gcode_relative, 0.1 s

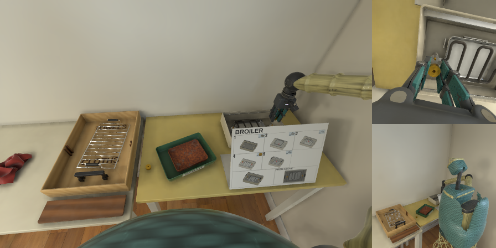R 752 -562 117, -1 0 -100, 11 99 0, 24. Base. Head -4 47. Camera 130 -7 766, 68 -5 -73, -7 -100 0

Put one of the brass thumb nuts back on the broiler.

G91 G1 X-5.8 Y0.5 Z-4.5 A0.0 B0.0 C0.0 S19.7
